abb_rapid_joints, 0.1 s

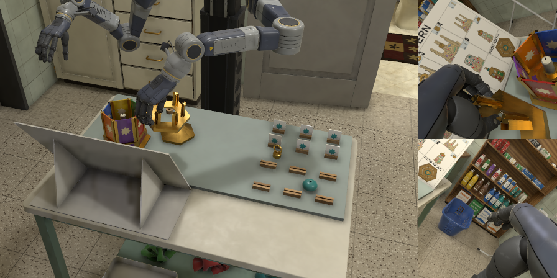R joints 96 32 -44 113 66 -79 -29, 421 -431 1004, 42 4 -90, 90 9 43, 96, tips 15 -12 123, 21 106 124, 4 106 125, -13 107 122, -28 104 102. L joints 25 91 -87 70 87 -54 6, 626 40 1009, 3 -2 -100, -76 65 -4, 23, tips 16 -29 124, 21 -67 125, 3 -67 125, -12 -63 121, -28 -63 109. Torso joints 569. Base. Camera 1598 583 1813, -73 -27 -63, -35 94 1
T_ROB_R: MoveAbsJ [95.7,32.0,-44.4,112.8,65.8,-79.4,-28.8], vmax, fine, tool0;
T_ROB_R: g_MoveTo 96.0;
T_ROB_R: Set_thumb [15.0,-12.0,123.1];
T_ROB_R: Set_index [21.1,105.6,124.2];
T_ROB_R: Set_middle [4.0,106.3,125.3];
T_ROB_R: Set_ring [-12.5,106.7,121.6];
T_ROB_R: Set_little [-28.1,104.4,102.2];
T_ROB_L: MoveAbsJ [25.4,91.5,-87.0,70.4,86.6,-54.2,5.7], vmax, fine, tool0;
T_ROB_L: g_MoveTo 23.3;
T_ROB_L: Set_thumb [16.0,-28.7,124.0];
T_ROB_L: Set_index [21.1,-67.3,125.4];
T_ROB_L: Set_middle [3.5,-66.8,125.3];
T_ROB_L: Set_ring [-12.4,-62.9,121.0];
T_ROB_L: Set_little [-27.6,-63.2,109.2];
Set_torso [569.0];
Set_base [0.0,0.0,0.0];

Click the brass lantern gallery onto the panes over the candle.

T_ROB_R: MoveAbsJ [95.6,32.1,-44.3,112.8,65.9,-79.4,-28.7], vmax, fine, tool0;
T_ROB_L: MoveAbsJ [17.6,95.0,-89.2,69.4,80.7,-54.2,21.1], vmax, fine, tool0;
T_ROB_L: g_MoveTo 8.5;
T_ROB_L: Set_thumb [20.0,-67.6,105.0];
T_ROB_L: Set_index [19.4,-42.1,115.5];
T_ROB_L: Set_middle [4.4,-53.9,120.3];
T_ROB_L: Set_ring [-12.3,-60.2,120.0];
T_ROB_L: Set_little [-27.6,-63.1,109.2];
Set_base [-0.2,0.2,0.0];
